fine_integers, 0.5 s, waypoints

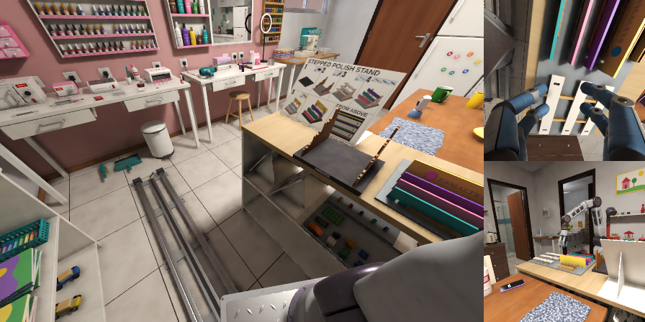R 338 -464 128, 3 -18 -98, 73 -67 15, 50, tips 18 -33 146, 18 33 146, -18 33 146, -18 -33 146. Base. Camera 333 178 407, 75 -11 -66, -14 -99 0
33825,-46426,12812,27134,11871,-662,5027,1845,-3341,14602,1842,3285,14645,-1842,3304,14631,-1842,-3328,14619,0,0,0

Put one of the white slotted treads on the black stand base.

25790,-50792,9135,30044,8781,133,5087,1845,-3354,14602,1842,3342,14643,-1842,3351,14633,-1842,-3344,14617,2,9,2
